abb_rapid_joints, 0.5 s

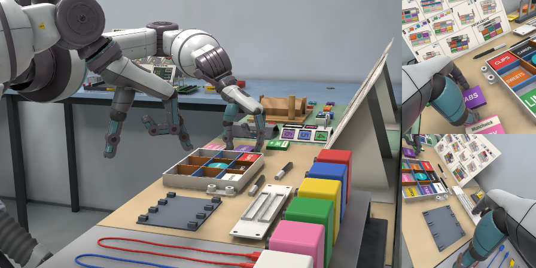R joints 150 76 -100 126 92 -62 18, 626 -273 155, 1 0 -100, 82 57 1, 83, tips 22 -12 152, 22 128 153, 8 55 95. L joints -39 104 70 129 65 -52 61, 653 264 21, -1 -22 -98, -100 9 -1, 36, tips 21 -19 154, 22 -97 155, 9 -54 93. Torso joints 294. Base. Camera 1042 -1148 406, -33 91 -23, 94 34 -2
T_ROB_R: MoveAbsJ [149.9,76.2,-99.6,125.8,92.3,-62.1,17.5], vmax, fine, tool0;
T_ROB_R: g_MoveTo 83.4;
T_ROB_R: Set_thumb [21.8,-12.3,152.2];
T_ROB_R: Set_index [22.2,128.3,153.3];
T_ROB_R: Set_middle [8.4,54.7,95.2];
T_ROB_L: MoveAbsJ [-39.0,104.3,70.3,128.5,65.3,-51.8,61.1], vmax, fine, tool0;
T_ROB_L: g_MoveTo 36.1;
T_ROB_L: Set_thumb [21.4,-19.0,153.8];
T_ROB_L: Set_index [21.7,-97.1,154.9];
T_ROB_L: Set_middle [8.8,-53.8,92.6];
Set_torso [293.6];
Set_base [0.0,0.0,0.0];

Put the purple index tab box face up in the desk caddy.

T_ROB_R: MoveAbsJ [149.3,74.4,-99.8,124.6,89.0,-62.5,23.4], vmax, fine, tool0;
T_ROB_R: g_MoveTo 68.1;
T_ROB_R: Set_thumb [21.6,1.4,152.9];
T_ROB_R: Set_index [21.6,119.7,154.0];
T_ROB_R: Set_middle [8.2,54.3,93.3];
T_ROB_L: MoveAbsJ [-39.4,104.2,70.1,128.6,64.5,-51.3,61.4], vmax, fine, tool0;
T_ROB_L: g_MoveTo 18.0;
T_ROB_L: Set_thumb [21.4,-23.9,153.7];
T_ROB_L: Set_index [21.7,-92.2,154.9];
T_ROB_L: Set_middle [8.8,-53.9,92.8];
Set_base [0.0,0.1,0.0];
